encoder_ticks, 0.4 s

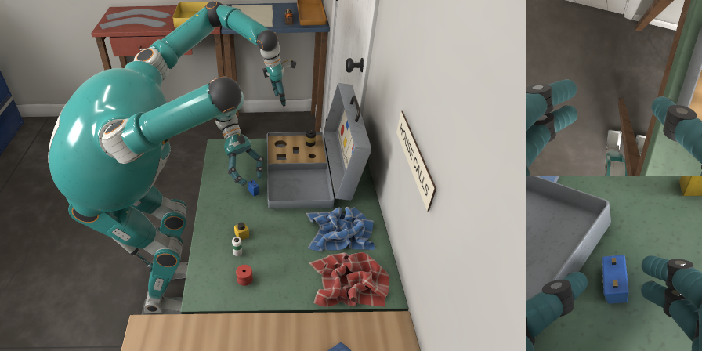R joints 146 36 -118 123 -90 96 81, 440 -169 55, 35 -67 -65, -89 -46 -1, 43, tips 0 -31 145, 12 30 146, -12 30 147. L joints 133 73 -92 102 -82 81 -26, 566 207 127, 21 2 -98, 13 -99 0, 60, tips 0 39 145, 12 -38 147, -12 -38 147. Torso joints 355. Base. Camera 461 -1264 1014, 1 75 -66, 100 -4 -2
3707,2463,709,3444,1024,3135,2964,43,0,-31,145,12,30,146,-12,30,147,3557,2876,1006,3209,1116,2965,1758,60,0,39,145,12,-38,147,-12,-38,147,355,0,0,2048

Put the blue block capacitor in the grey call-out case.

3678,2747,810,3474,1074,2984,2740,43,0,-31,145,12,29,146,-12,29,146,3558,2874,1006,3204,1122,2971,1760,60,0,40,145,12,-38,147,-12,-38,147,354,0,0,2048
